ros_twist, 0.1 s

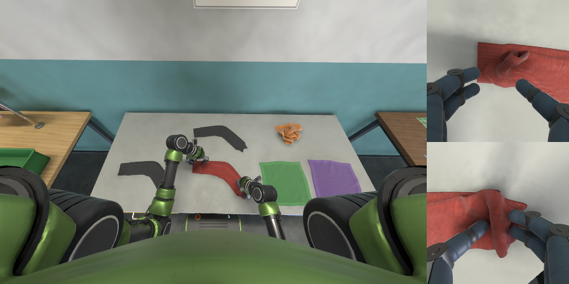R 263 -166 819, 1 0 -100, -81 -58 -1, 26, tips 0 -21 145, 12 22 146, -12 22 146. L 408 90 882, 0 0 -100, -1 -100 0, 45, tips 0 31 145, 12 -30 147, -12 -30 147. Base. Head 0 60. Camera 97 0 1651, 50 0 -87, 0 -100 0

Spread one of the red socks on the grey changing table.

right_twist: {linear: {x: 0.010, y: 0.007, z: 0.000}, angular: {x: 0.00, y: 0.00, z: 0.00}}
right_gripper: {position: 0.019}
right_thumb: {thumb_x: 0.000, thumb_y: 0.013, thumb_z: -0.001}
right_index: {index_x: 0.000, index_y: -0.011, index_z: 0.000}
right_middle: {middle_x: 0.000, middle_y: -0.011, middle_z: 0.000}
left_twist: {linear: {x: 0.000, y: 0.000, z: 0.000}, angular: {x: 0.00, y: 0.00, z: 0.00}}
left_gripper: {position: 0.044}
left_thumb: {thumb_x: 0.000, thumb_y: 0.000, thumb_z: 0.000}
left_index: {index_x: 0.000, index_y: 0.000, index_z: 0.000}
left_middle: {middle_x: 0.000, middle_y: 0.000, middle_z: 0.000}
cmd_vel: {linear: {x: 0.000, y: 0.000}, angular: {z: 0.00}}
head: {pan: 0.00, tilt: 0.00}
